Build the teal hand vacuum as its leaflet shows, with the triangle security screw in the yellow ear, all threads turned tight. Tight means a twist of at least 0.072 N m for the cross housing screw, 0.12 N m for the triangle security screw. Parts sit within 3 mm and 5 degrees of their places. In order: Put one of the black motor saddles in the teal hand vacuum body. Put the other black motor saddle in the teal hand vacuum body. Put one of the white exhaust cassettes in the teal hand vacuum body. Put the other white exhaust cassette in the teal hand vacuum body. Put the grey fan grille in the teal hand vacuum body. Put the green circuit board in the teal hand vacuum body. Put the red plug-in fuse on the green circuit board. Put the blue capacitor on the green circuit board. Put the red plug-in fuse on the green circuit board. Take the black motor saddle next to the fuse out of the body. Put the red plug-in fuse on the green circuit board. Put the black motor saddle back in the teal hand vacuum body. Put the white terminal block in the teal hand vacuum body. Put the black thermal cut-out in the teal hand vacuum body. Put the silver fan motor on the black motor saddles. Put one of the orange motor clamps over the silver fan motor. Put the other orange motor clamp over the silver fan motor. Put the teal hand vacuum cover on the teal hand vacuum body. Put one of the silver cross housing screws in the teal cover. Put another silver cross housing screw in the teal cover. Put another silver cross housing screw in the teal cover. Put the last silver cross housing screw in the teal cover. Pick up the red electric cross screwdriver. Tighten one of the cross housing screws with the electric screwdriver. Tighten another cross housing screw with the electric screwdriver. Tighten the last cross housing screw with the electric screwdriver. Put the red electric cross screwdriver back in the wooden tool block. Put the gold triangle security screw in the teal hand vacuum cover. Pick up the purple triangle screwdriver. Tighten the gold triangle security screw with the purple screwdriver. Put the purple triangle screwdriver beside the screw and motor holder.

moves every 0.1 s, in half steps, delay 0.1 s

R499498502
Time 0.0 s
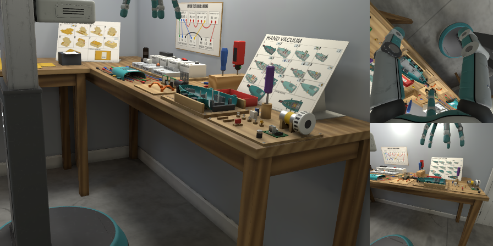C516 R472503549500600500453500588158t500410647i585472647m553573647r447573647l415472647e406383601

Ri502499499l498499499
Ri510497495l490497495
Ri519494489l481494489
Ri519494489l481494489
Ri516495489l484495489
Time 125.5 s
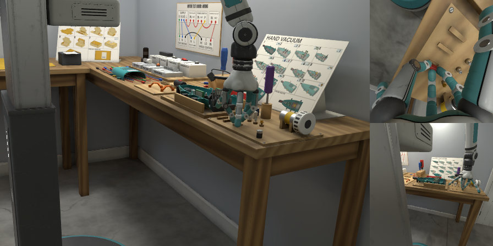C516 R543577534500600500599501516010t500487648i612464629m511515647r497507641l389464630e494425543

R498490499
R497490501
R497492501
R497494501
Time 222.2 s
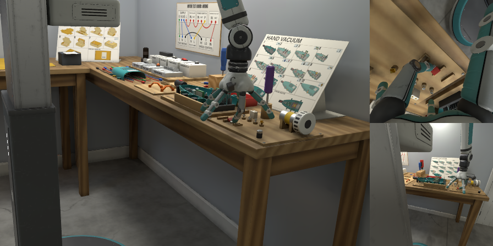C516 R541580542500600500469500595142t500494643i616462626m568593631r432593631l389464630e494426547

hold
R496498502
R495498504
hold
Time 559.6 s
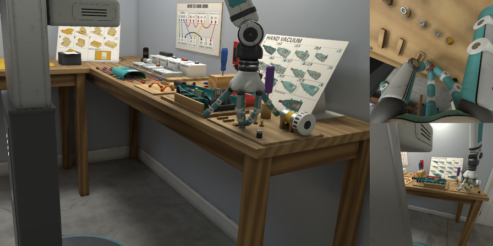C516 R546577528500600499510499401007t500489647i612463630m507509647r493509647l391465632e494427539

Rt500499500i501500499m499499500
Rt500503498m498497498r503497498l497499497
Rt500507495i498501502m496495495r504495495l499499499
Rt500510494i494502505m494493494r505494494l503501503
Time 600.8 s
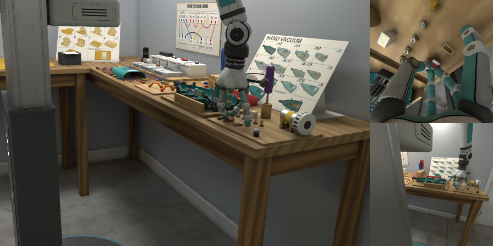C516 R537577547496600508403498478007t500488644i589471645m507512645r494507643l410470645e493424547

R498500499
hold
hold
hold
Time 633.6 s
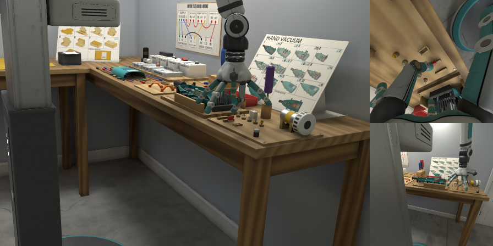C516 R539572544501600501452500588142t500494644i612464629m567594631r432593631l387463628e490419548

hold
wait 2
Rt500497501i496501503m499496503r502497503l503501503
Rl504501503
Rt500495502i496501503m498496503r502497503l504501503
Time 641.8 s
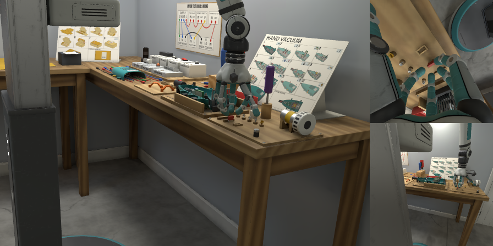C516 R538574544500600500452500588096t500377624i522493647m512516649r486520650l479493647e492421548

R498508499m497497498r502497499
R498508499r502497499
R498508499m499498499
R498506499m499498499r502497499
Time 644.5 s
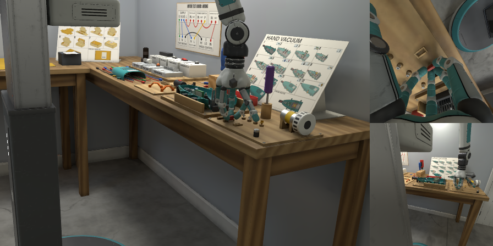C516 R538577544500600500452500588083t500377624i516495647m508510647r493510647l484495647e493423548

Ri496501498
Rm499500499
hold
Rt500502501i499500500m499500500l502501499
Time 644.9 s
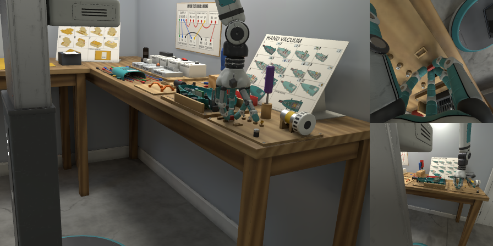C516 R538577544500600500452500588083t500377624i516495647m507510647r493510647l483494647e493423548

Ri498500500l503501499
Rl504502498
Rt500503502i496501499l505502498
Ri495501498l506502497
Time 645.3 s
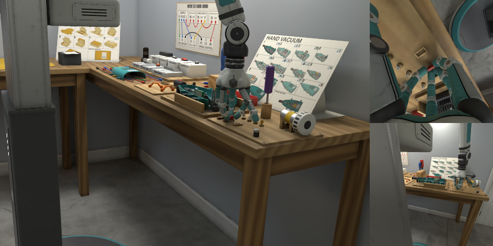C516 R538577544500600500452500588081t500379626i517495648m508510647r493510647l484495647e493423548

Ri495501497l506501497
hold
Ri496501500r500499499l504500500
Ri496501500
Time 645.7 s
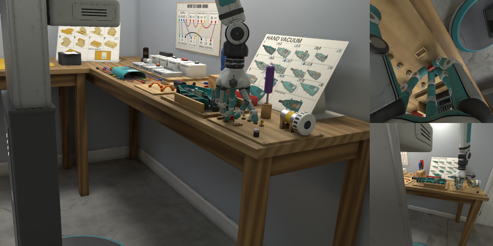C516 R538577544500600500452500588080t500381627i516495647m508510647r493510647l484495647e493423548

Rl504500500
Ri495501499r501498499l504499500
Ri494501498l505500499
Ri493501497l507500498
hold
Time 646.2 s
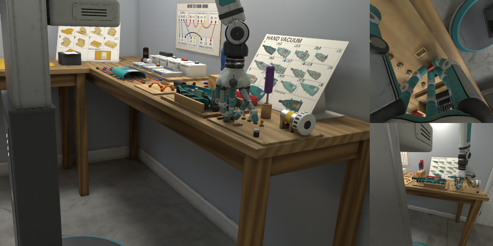C516 R538577544500600500452500588080t500381627i516495649m507510647r492510647l484494649e493423548

hold
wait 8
Ri492503496r501500500l507504495
Ri489504494l510506493
Ri486505491l511507492
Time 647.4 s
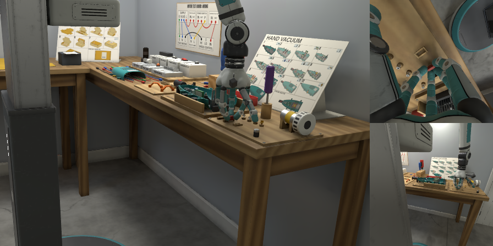C516 R538577544500600500452500588080t500381627i515495649m507510647r493510647l485495649e493423548

Ri483504489m500499499r502498499l514507490
Ri481504488m500498498r502496498l517506489
Ri480504488m499497497r502494497l521505487
Ri498501500m499499500r500495498l505498500
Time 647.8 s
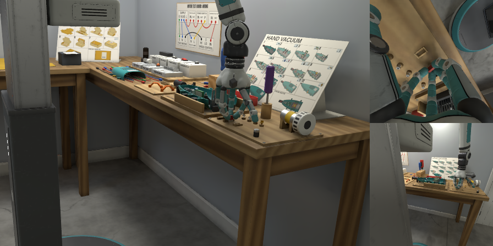C516 R539577544500600500452500588082t500381627i510495645m508510646r493514648l487497646e493423548

Ri503502503r500492496l505499500
Ri507503505m500500501r500489495l499502503
Ri509503505r501488494l497505502
Ri502501501r502488493l494509502
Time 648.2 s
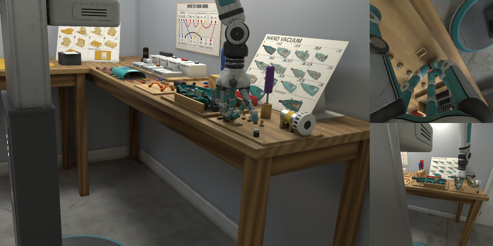C516 R539577544500600500452500588081t500381627i513497648m507510647r492510647l491492647e493423548

Ri498499498r503488493l493513500
hold
hold
hold
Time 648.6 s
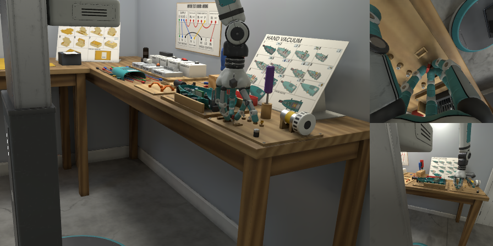C516 R539577544500600500452500588075t500381627i513496647m507510647r496502641l479499651e493423548

Ri499500499r494513509l506503497
Rr493523512l506500497
Rr494527512l507499497
Ri499500500r491526511
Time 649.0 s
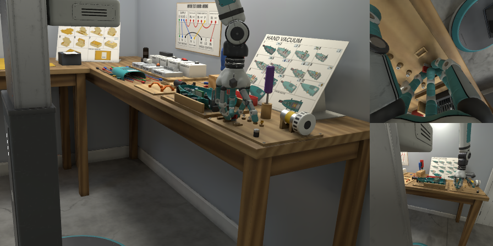C516 R538577544500600500452500588079t500381627i512496647m509512648r497508645l478504650e493423548

Rr493510505l507500497
Rr497494499l504499498
Rr501486495
Rr504487495
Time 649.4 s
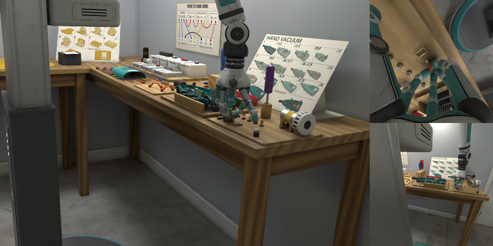C516 R538577544500600500452500588088t500381627i512496647m507510647r489521651l486502646e493423548

hold
Rr503493497
Rr504491495
Rl500501500
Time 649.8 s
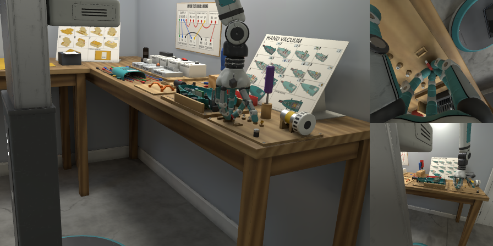C516 R538577544500600500452500588083t500381627i512496647m507510647r491515649l487501646e493423548

hold
hold
hold
hold
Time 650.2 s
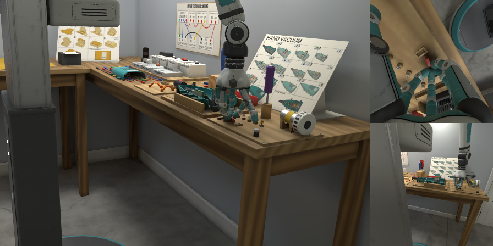C516 R538577544500600500452500588079t500381627i512496647m508510647r494509646l486501646e493423548

R500498500
hold
R502498501
hold
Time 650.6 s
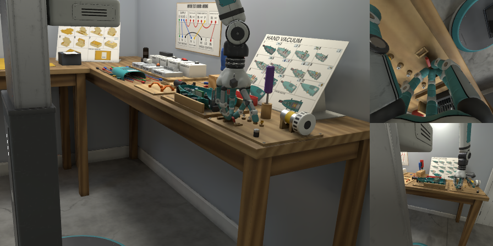C516 R539577544500600500452500588079t500381627i512496647m508510647r494509646l486500647e493423548

R500498500
R500498500
R503498499
hold
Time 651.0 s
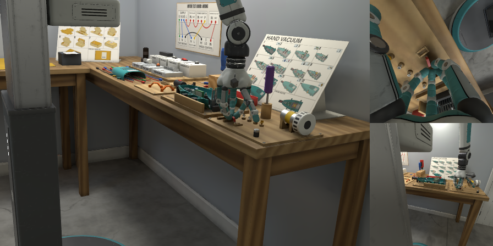C516 R539577544500600500452500588079t500381627i512496647m508510647r494509646l486500647e493423548

R500498500
R500498500
hold
R500498500
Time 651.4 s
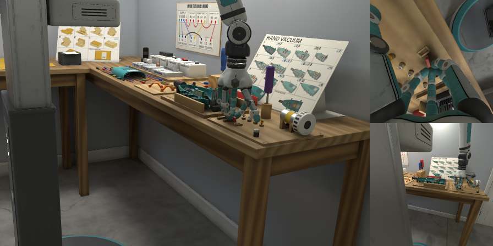C516 R540577544500600500452500588079t500381627i512496647m508510647r494509646l486500647e493424548

R500498500
hold
hold
hold
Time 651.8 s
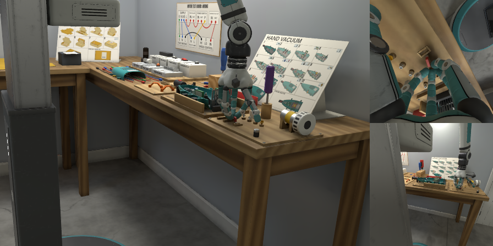C516 R540577544500600500452500588079t500381627i512496647m508510647r494509646l486500647e493424548

hold
R497494501
R497488501
R494480501
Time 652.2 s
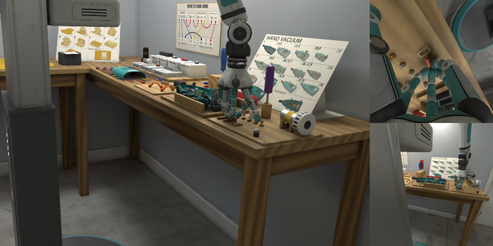C516 R540576544500600500452500588079t500381627i512496647m508510647r494509646l486500647e493423548

R494474501
R497470501
R501470498
R501472498
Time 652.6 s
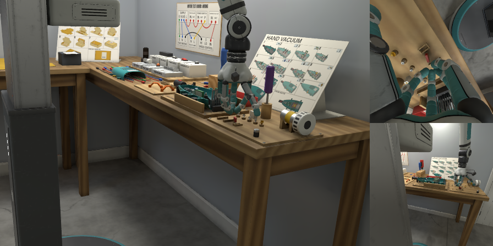C516 R540571545500600500452500588079t500381627i512496647m508510647r494509646l486500647e490418549

R501478498
hold
R498496499
hold
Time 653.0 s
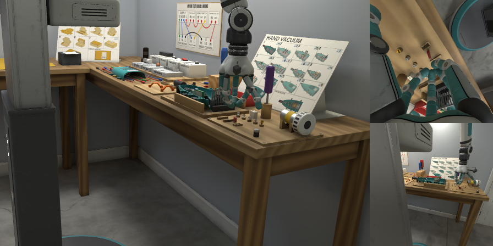C516 R540567544500600500452500588079t500381627i512496647m508510647r494509646l486500647e489417549

hold
Ri501500500r500497499l501502499
Rt500504504i511497504m506509504r494506504l491498504
Rt500513511i535489508m521529508r478528509l468488508
Rt500522516i559481504m536550504r463550505l444478504
Rt500524515i563480497m539554496r459556498l438475497
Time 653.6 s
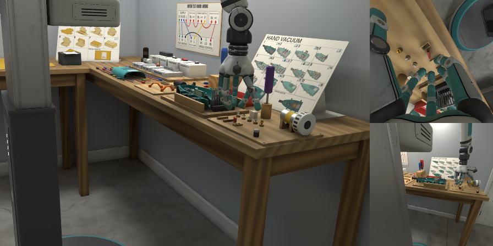C516 R540567544500600500452500588109t500392637i539487654m524533655r477531654l461491654e489417549

Rt500517510i546485492m529540492r470542493l454482492
hold
Rl490496496
Rm502503498r498503498
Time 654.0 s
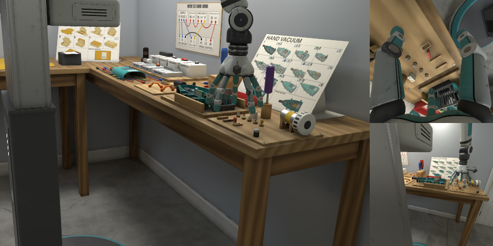C516 R540568544500600500452500588158t500409647i584473647m553572647r448572648l416473647e489417549

Rt500504500i500500499m499499499r500500499l501500499
R498498499500512500500t500507500i495501500m497496500r503496500l505501500
R498500499500524500500t500510500i492503500m495494500r505494500l508503500
R499500497500530500500t500510500i490503500m494492500r506492500l509503500
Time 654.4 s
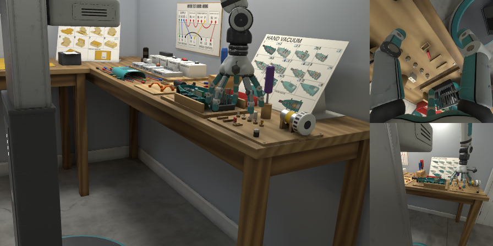C516 R540568544500600500460500592153t500416647i580474647m550569647r450568647l420474647e489417549

R499500497500532500500t500509500i490503500m494492500r506492500l510503500
R498500496500530500500t500507499i490503499m494492499r506492499l510503499
R498500496498530499500t500506499i490503499m494492499r506492499l510503499
R499500497498530499500t500505500i489504500m494491500r506492500l510503500
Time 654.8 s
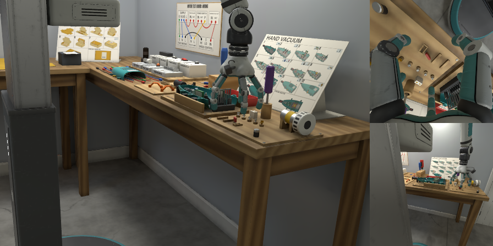C516 R541568544500600500483500599129t500426647i568478646m542558647r458558647l432478647e489417548

R498500499500530500500t500506500i489504500m494491500r506492500l510503500
R499500497500530500500t500507500i489504500m493491500r506491500l511504500
R499500497500530500500t500508500i489504500m493491500r506491500l511504500
R499500497501530498500t500508500i489504500m493491500r507491500l511504500
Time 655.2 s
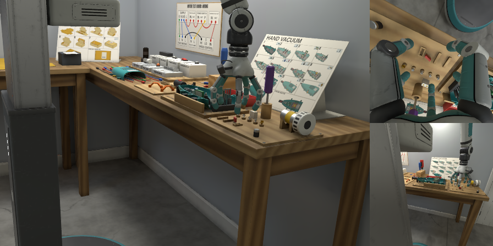C516 R541568543500600500506500600108t500434647i555482646m535548647r465549647l444482646e490417548

R499498497501530498500t500508500i488504500m493490500r507490500l511504500
R499498497500530500500t500509500i489503500m493490500r507490500l511504500
R498500499500530500500t500508500i489503500m493490500r507490500l511503500
R498500499500530500500t500509500i489503500m493490500r507490500l511503500
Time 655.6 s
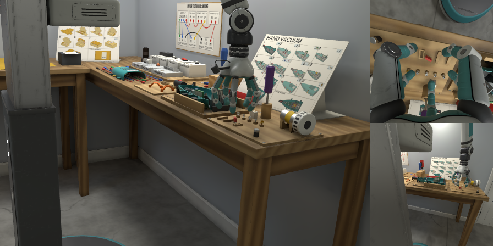C516 R541569543500600500529500596083t500444647i543486646m527537647r472538647l456486647e490418548

R499500497500530500500t500510500i489504500m493490500r507490500l512503500
R499500497500530500500t500511500i489504500m493490500r507490500l511504500
R498500496500530500500t500512500i489504500m493490500r507490500l511504500
R498500496500530500500t500512500i489504500m493490500r507490500l511504500
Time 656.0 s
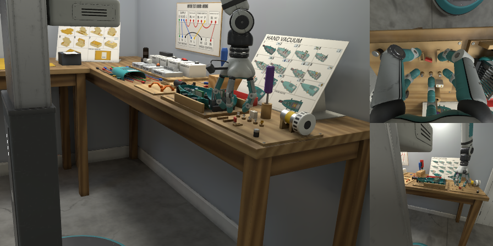C516 R541569542500600500550500587057t500457647i530490647m519526647r480527647l469490647e490418547

R498500499500530500500t500512500i494502500m497495500r505494500l510503500
R498498499500530500500t500511500i495501500m496495500r504495500l505502500
R499498497500528500500t500511500i496501500r503496500l504501500
R499500497500530500500t500504500i498500500m498498499r502498499l502501499
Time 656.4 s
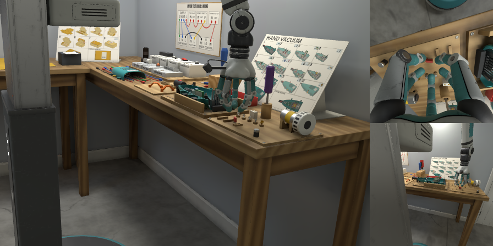C516 R541569542500600500568500573036t500471647i523492647m514520647r486520647l477493647e490418547

R499500497500530500500t500510495i484505492m490486492r510486492l516505492
R499500497501530498500t500501500i499500500m499499500r500499500l501500500
R497500498501530498500t500503500i500501500m500501500r499500500l499500500
R497500498500530500500t500511495i487504492m492489492r508489492l513504492
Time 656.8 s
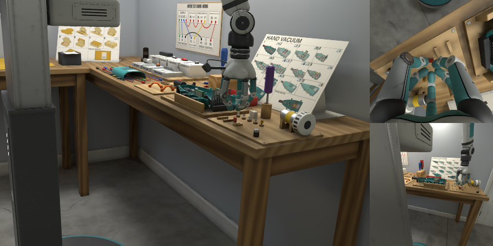C516 R541570541500600500583500555025t500476646i518494645m511515645r489515645l483494645e490419547

R499500497500530500500t500499501i504499502m503503502r498504502l496499502
R499500497500530500500t500499501i503499502m502502502r499503502l497499502
R499500497500530500500t500495504i510497505m506508505r494509505l490497505
R499500497500530500500m503505502
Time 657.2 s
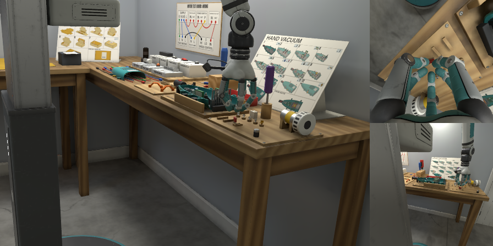C516 R542570541500600500594500535025t500477646i518494646m512516646r489516646l481494646e490419546

R499500497500530500500i503499501
R498500496500530500500
R497500498500528500500
R498498499500516500500
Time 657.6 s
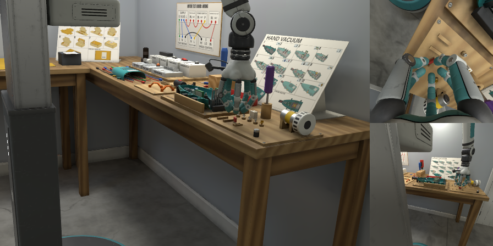C516 R542570540500600500599500513029t500478647i521493646m513518647r487518647l479493646e491419546

hold
hold
hold
R496506502
R496512502
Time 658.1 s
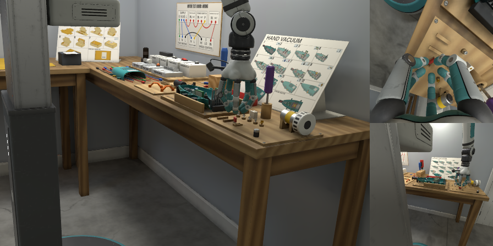C516 R542571540500600500599500511029t500478647i521493647m513518647r487518647l479493646e491420546

R498514503
R499514502499502497500
R498514499
R497512501500500500500
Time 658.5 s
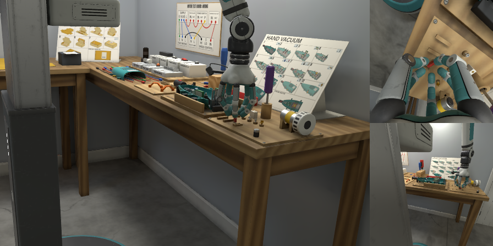C516 R542574541501600500599499510029t500478647i521493647m513518647r487518647l479493646e492422546

R498510499
R498508499
R497504501
R497502501
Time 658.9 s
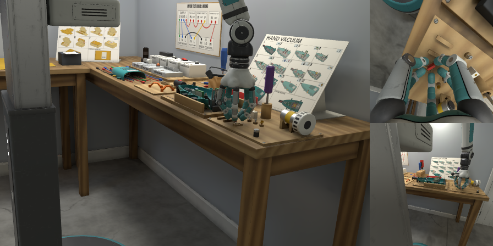C516 R542577541500600500599500511029t500478647i521493647m513518647r487518647l479493646e493424546

hold
R498500499
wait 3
Rt500504500i497501500m498497500r502497500l503501500
R497498501t500505500i495502500m497496500r503496500l504501500
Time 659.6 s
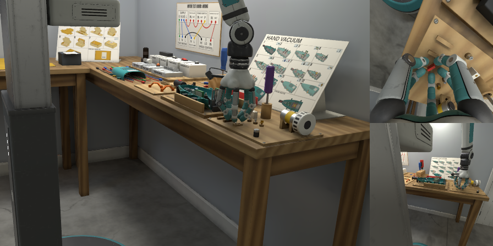C516 R542577541500600500599500511028t500478647i521493647m513518647r487518647l479493646e494424546

Rt500505500r503496500
Rt500505500i495502500m497496500r503495500l504501500
Rt500505500i495502500m497496500r503495500l504502500
Rt500505500i495501500m497496500r503495500l504502500
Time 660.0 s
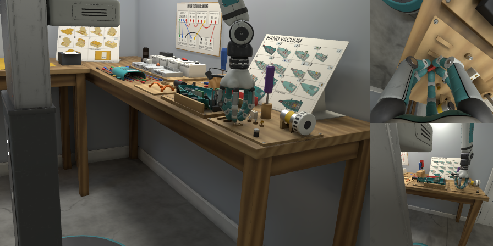C516 R541577541500600500599500511016t500485647i516495647m510514647r491513647l484495647e493424546

Rt500505500i494502500m497495500r503495500l505502500
Rt500505499i499500499m500499499r500499499l500500499
Rt500505500r500500499l500500499
Rt500505500m500500499
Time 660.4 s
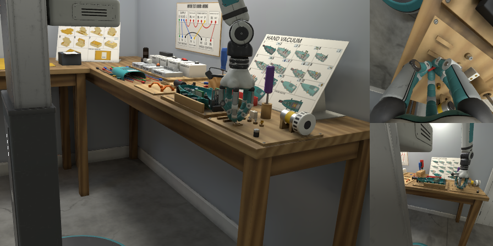C516 R541577541500600500599500511010t500491647i515495648m508512647r491512647l484494647e493424546

Rt500505500
Rt500501498i496502498m498497498r503496498l504502498
Rt500504497i491503496m495492496r506491495l508503496
Rt500505496i489504494m494490494r507489494l510504495
